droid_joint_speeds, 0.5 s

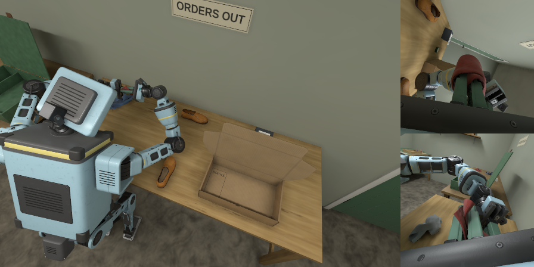R joints 91 35 -21 105 120 -71 -57, 490 -106 335, -4 99 -11, 89 8 45, 4. L joints 135 23 -103 90 26 20 173, 569 -112 263, 10 -99 -4, 18 -3 98, 4. Torso joints 319. Base. Camera -269 -641 1071, 60 6 -79, 19 -98 6

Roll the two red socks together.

[-0.04, -0.03, 0.04, -0.03, -0.02, -0.13, -0.35, 1.00, 0.10, 0.00, -0.06, 0.02, 0.47, -0.04, 0.00, 1.00, 0.000, 0.000, 0.000, 0.000]
